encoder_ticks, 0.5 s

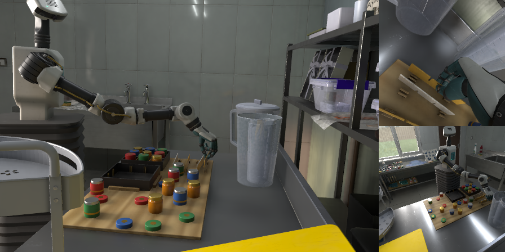R joints 56 -7 40 -19 -60 25, 715 -180 869, 0 0 -100, 96 -27 0, 0, tips 16 41 124, 21 54 124, 4 53 124, -10 40 66, -22 39 59. Torso joints 343. Base. Camera 355 -1533 1253, 20 96 -18, 98 -19 3
2680,1963,2507,1829,1369,2333,0,16,41,124,21,54,124,4,53,124,-10,40,66,-22,39,59,343,0,0,2048

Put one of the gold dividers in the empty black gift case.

2691,1964,2471,1829,1379,2339,0,18,57,117,21,47,122,4,46,120,-10,40,67,-21,39,59,383,0,0,2048
